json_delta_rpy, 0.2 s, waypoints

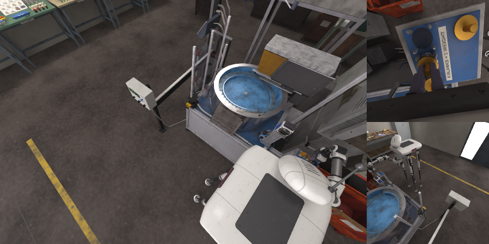R 719 -288 74, 0 0 -100, -100 -4 0, 13. Base. Camera -214 325 1235, 34 33 -88, 68 -73 -1

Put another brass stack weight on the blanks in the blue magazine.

{"arm": {"position": {"x": -0.3, "y": 0.4, "z": -2.3}, "rotation": {"roll": 0.0, "pitch": 0.1, "yaw": 0.0}, "grip": 0.27}, "base": {"forward": -0.1, "left": -0.1, "turn_left": 0.0}}
